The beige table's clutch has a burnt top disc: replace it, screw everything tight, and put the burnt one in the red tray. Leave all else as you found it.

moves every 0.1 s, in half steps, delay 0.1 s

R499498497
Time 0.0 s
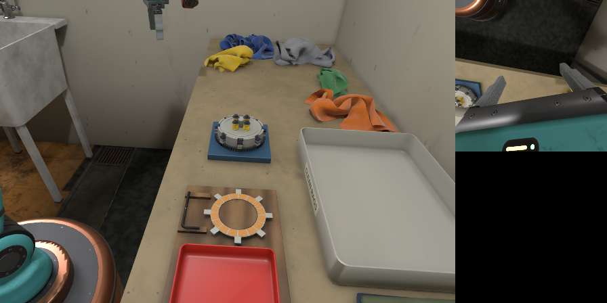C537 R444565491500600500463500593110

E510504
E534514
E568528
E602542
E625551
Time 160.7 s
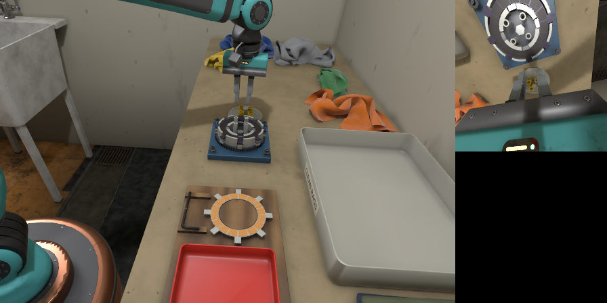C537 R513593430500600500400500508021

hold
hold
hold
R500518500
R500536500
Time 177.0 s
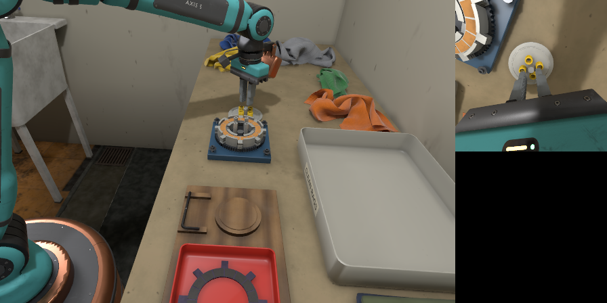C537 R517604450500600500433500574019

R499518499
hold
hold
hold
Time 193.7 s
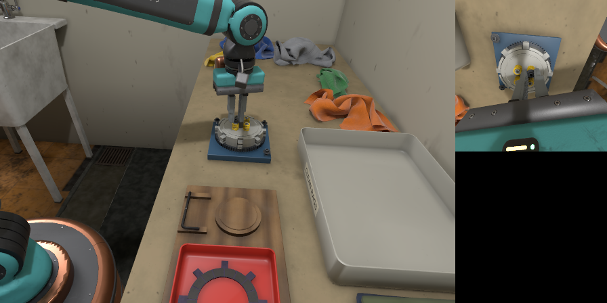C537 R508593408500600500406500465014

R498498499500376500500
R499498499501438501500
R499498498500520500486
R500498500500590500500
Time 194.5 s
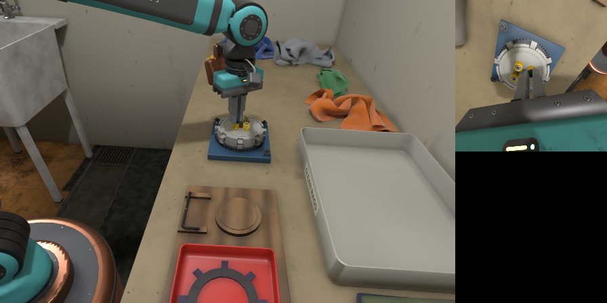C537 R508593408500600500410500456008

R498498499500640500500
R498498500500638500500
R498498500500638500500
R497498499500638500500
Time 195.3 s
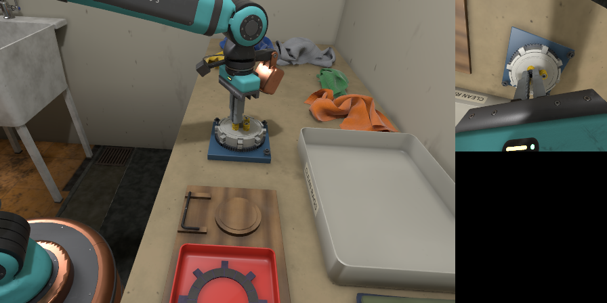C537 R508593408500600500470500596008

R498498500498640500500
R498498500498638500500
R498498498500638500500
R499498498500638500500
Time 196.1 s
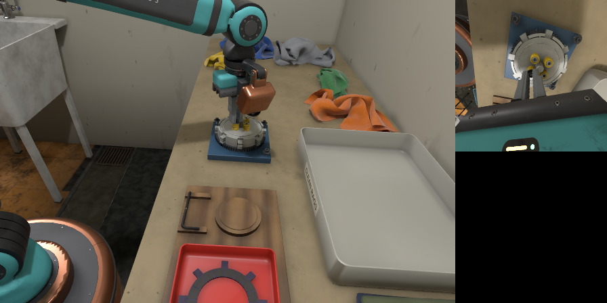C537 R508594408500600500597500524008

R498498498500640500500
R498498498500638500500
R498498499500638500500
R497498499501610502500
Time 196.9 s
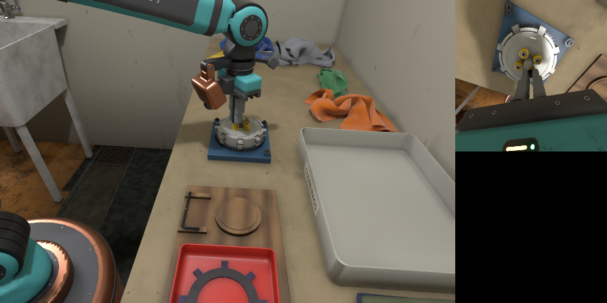C537 R508594408500600500557500418008

hold
hold
R498498499500454500510
R498496499500410500505
R498496499500374500500
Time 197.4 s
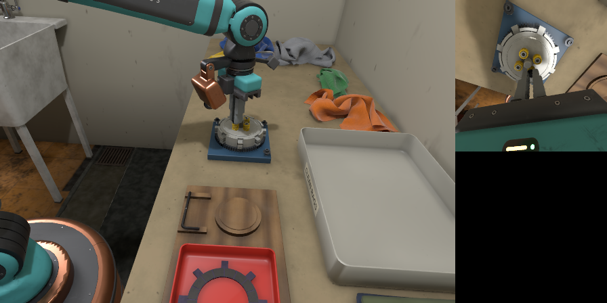C537 R508594408500600500560500420014

R497496500501364499500
R497498499502362499500
R497498499500360500500
R498498498500362498500
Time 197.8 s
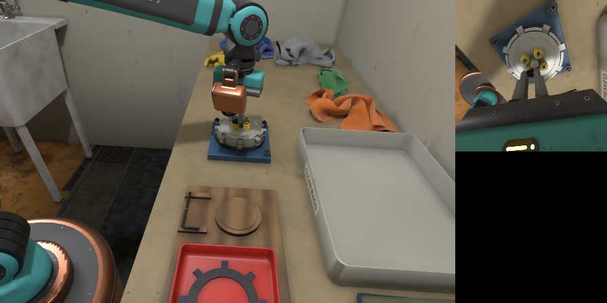C537 R508593408500600500599500484013

R498498500500362498500
R498496500500362498500
R498496499500360500500
R500498500500360500500
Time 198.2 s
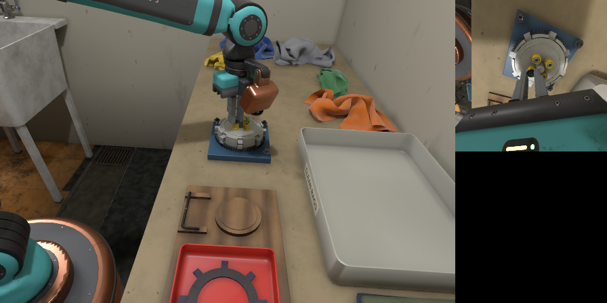C537 R508593408500600500580500561013

R499498498500362500500
R497498499500362500500
R497496499500362500500
R498498500502362500500
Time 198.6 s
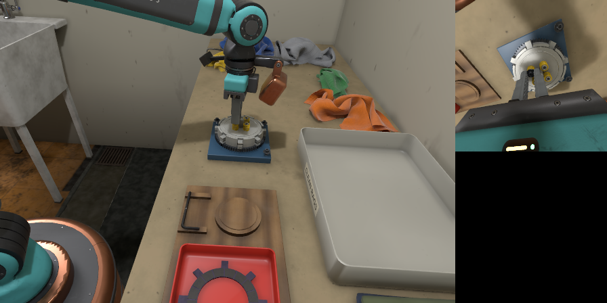C537 R508593408500600500510500599013

R500498500502362500500
R498498499502362501500
R498498499500362500500
R498498499500362500500
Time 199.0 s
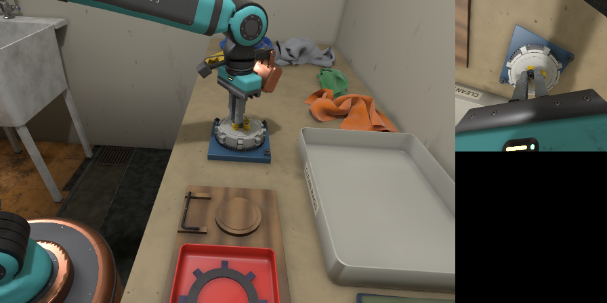C537 R508593408500600500435500576013

R499498498500362500500
R497498499500362500500
R498498501502360499500
R498496500502360500500
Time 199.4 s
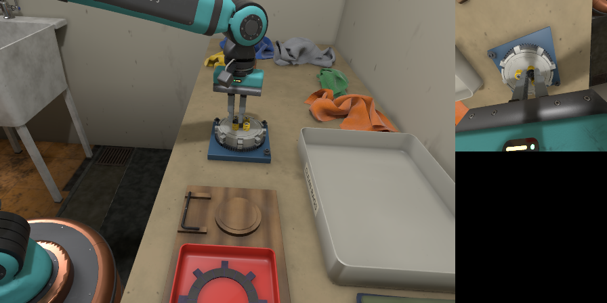C537 R508593408500600500400500505013

R498496500500362500500
R498498499500366500500
R498498499500376500500
R499498499500438500500
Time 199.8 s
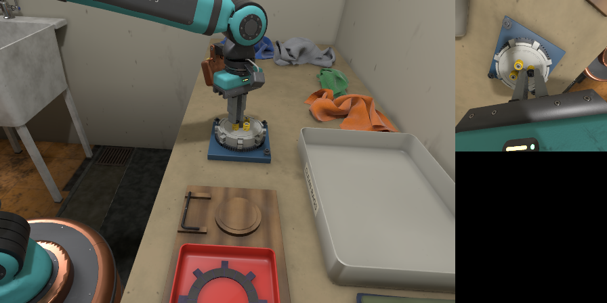C537 R508593408500600500434500424013

R499498498500520500487
R500498500500590500500
R500498500500624500500
R499498498500636500500
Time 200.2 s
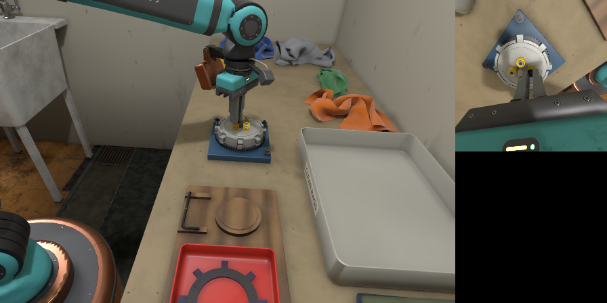C537 R508593408500600500434500425009

R498498499500638500500
R498498499500640500500
R498498499500640500500
R498498500500638500500
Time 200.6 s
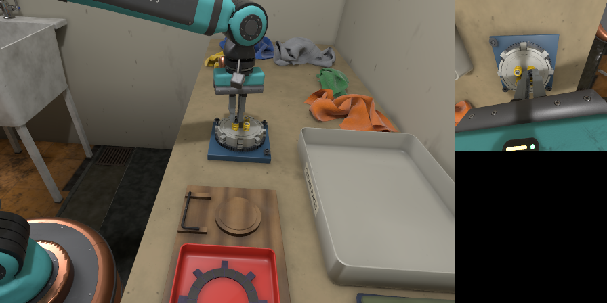C537 R508593408500600500400500505008

R498498498500638500500
R497498499500638500500
R499498498500638500500
R499498499500638500500
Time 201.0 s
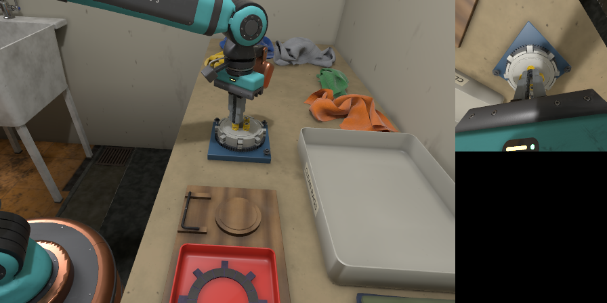C537 R508593408500600500428500569008

R498498499500638500500
R498498499500640500500
R498498500498640500500
R498498500498638500500
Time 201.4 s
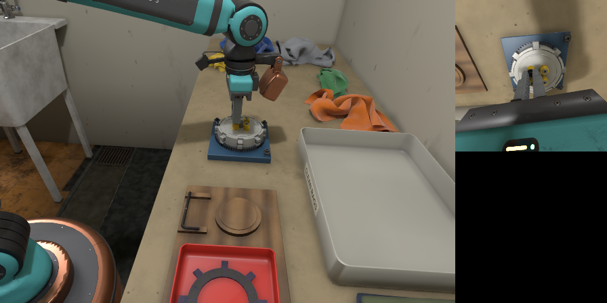C537 R508593408500600500501500600008

R498498498498638500500
R497498499500638500500
R499498498500638500500
R499498499500638500500
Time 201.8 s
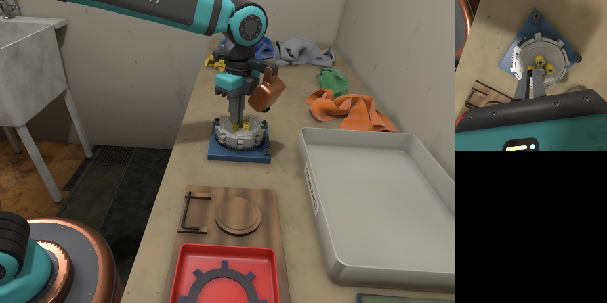C537 R508594408500600500580500560008

R498498499499638502500
R498498499500640500500
R498498500500640500500
R498498498500638500500
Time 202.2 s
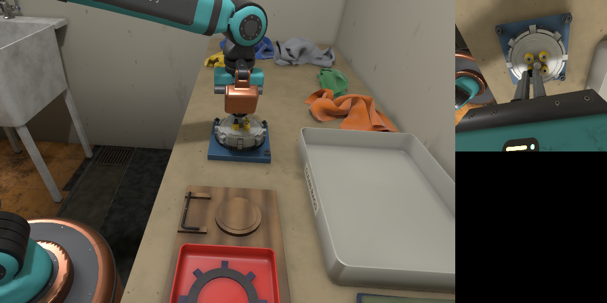C537 R508594408500600500600500494008

R498498499501638502500
R497498499501610502500
R499498498500566500500
R498498499500526500500
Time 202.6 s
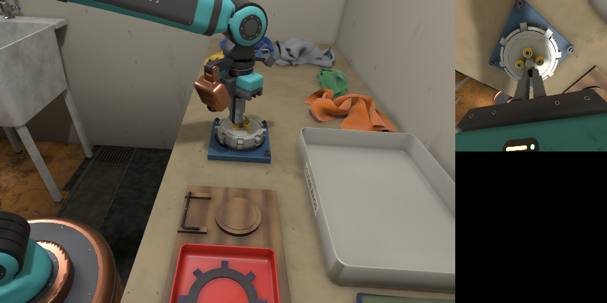C537 R508594408500600500566500425008

hold
hold
R498498499500494500510
R498498499500456500505
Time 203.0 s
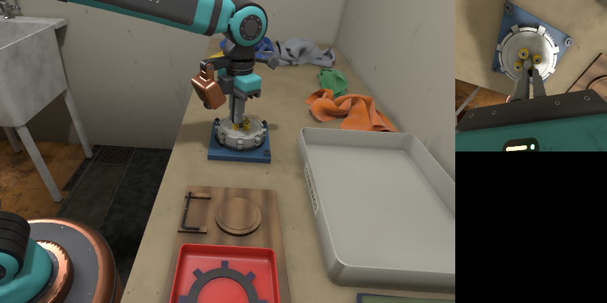C537 R508594408500600500557500418008

R498498499500412500500
R498496499500378500500
R497496500500364500500
R497496499500362500500
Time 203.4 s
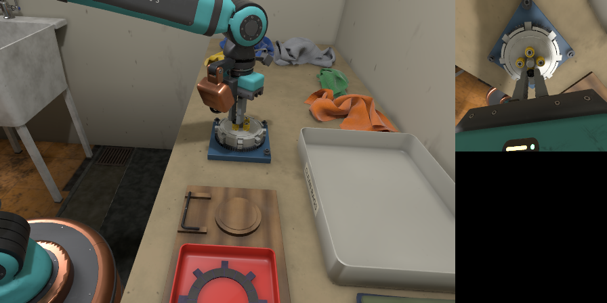C537 R508594408500600500584500446013

R498498501500362500500
R498498500500362500500
R498498500500362500500
R498496500500360498500
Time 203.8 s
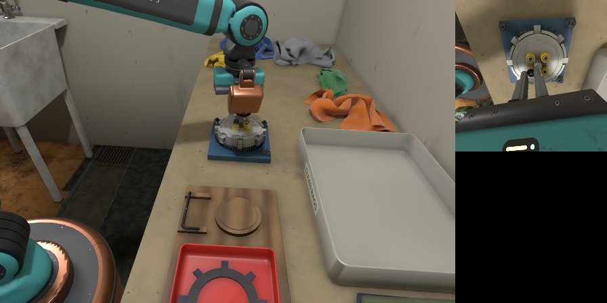C537 R508594408500600500594501534013

R498496499501360498500
R498498499501362498500
R499498498500362500500
R499498498500362500500
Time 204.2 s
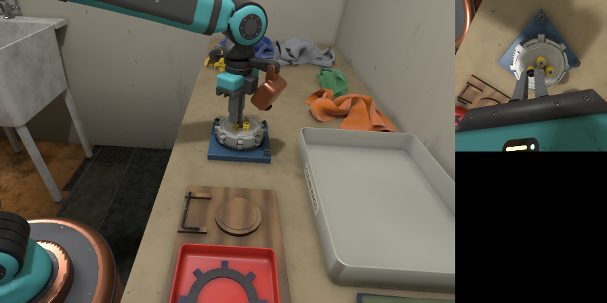C537 R508593408500600500540500592013

R497498499500362500500
R498498500500362500500
R498498500500362500500
R498498499502362501500
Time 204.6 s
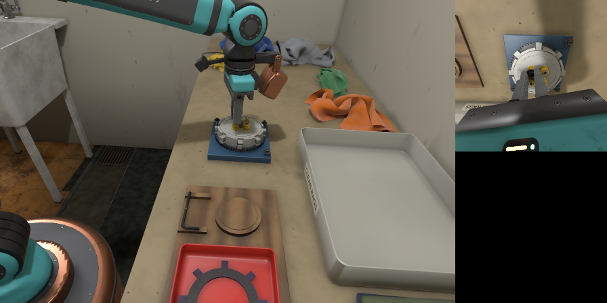C537 R508593408500600500470500595013

R498498499502362501500
R498498499500362500500
R499496498500360500500
R500496500500360500500
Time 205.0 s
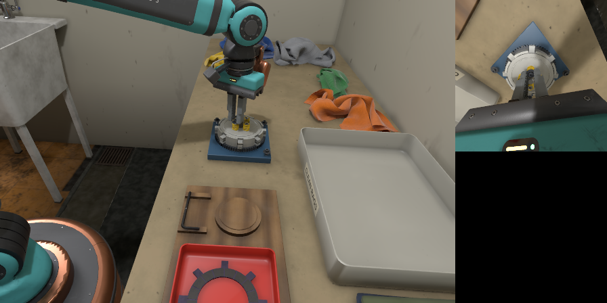C537 R508594408500600500406500535013

R498496501500362500500
R498498500500362500500
R498498500500362500500
R498498499500364500500
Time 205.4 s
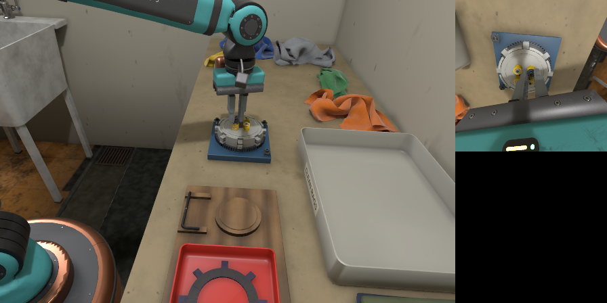C537 R508593408500600500410500456013

R498498499500374500500
R499498499500440500500
R499498498500520500487
R499498498500592500500
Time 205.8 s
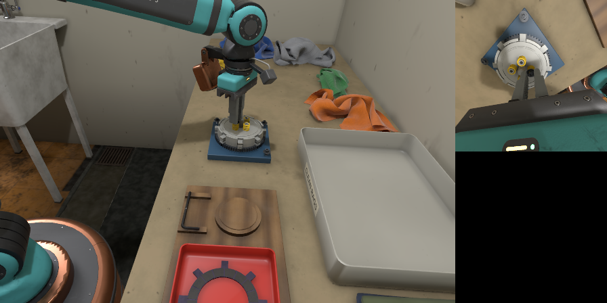C537 R508593408500600500451500413013

R497498499500624500500
R499498498500636500500
R498498499500638500500
R498498499500640500500
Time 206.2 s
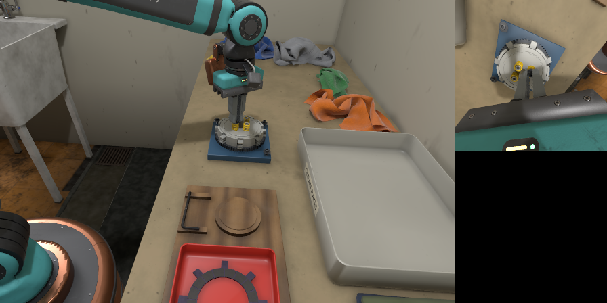C537 R508593408500600500410500456008

R498498499500638500500
R498498500500638500500
R498498500500638500500
R497498499500640500500
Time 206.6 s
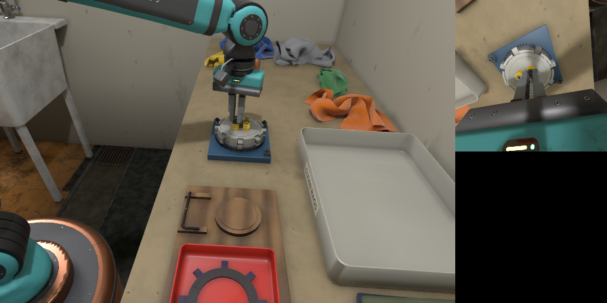C537 R508593408500600500410500544008

R499498498500638500500
R499498499500638500500
R498498499500638500500
R498498499500640500500
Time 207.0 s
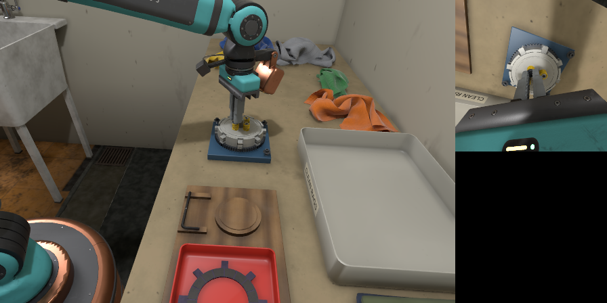C537 R508593408500600500461500592008

R498498500500638500500
R498498498500638500500
R498498498500638500500
R499498498500638500500
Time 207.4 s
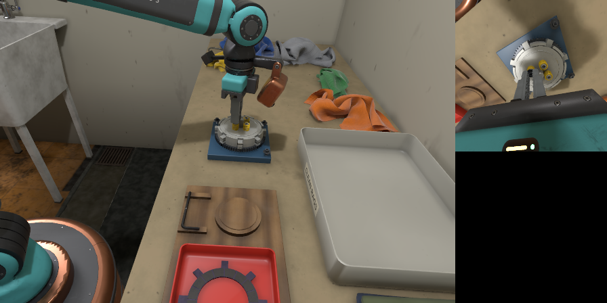C537 R508593408500600500540500592008

R499498498498638501500
R499498499499638501500
R498498499499640502500
R498498499500640500500
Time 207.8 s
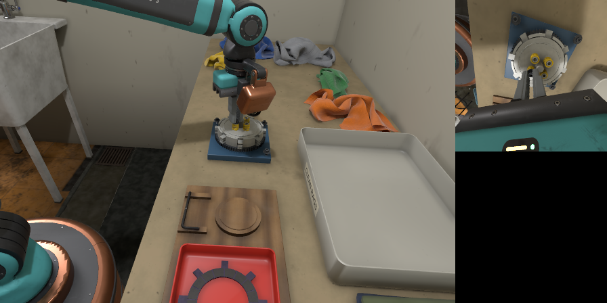C537 R508594408500600500594500534008

R498498500500640500500
R498498498498638500500
R498498499498638501500
R497498499500610500500
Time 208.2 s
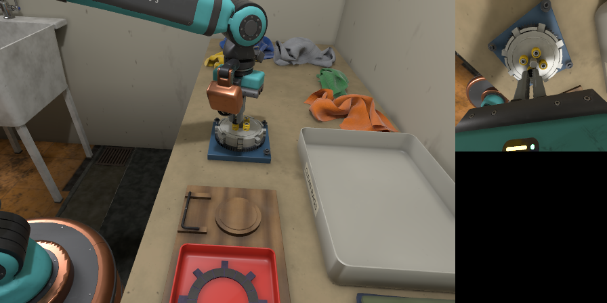C537 R508594408500600500584500446008

R499498498500566500500
hold
R498498499
hold
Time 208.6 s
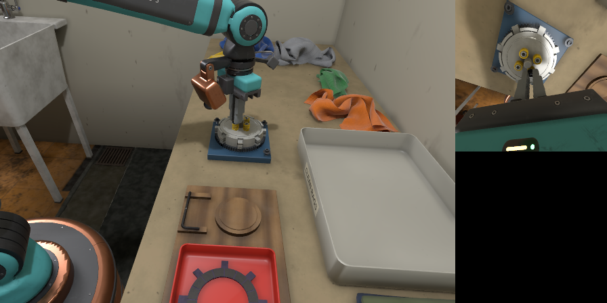C537 R508594408500600500557500418008

R498498499500500500500
R500494500500496500510
R504480505500478500507
R514466512500452500500
R525468523500418500500
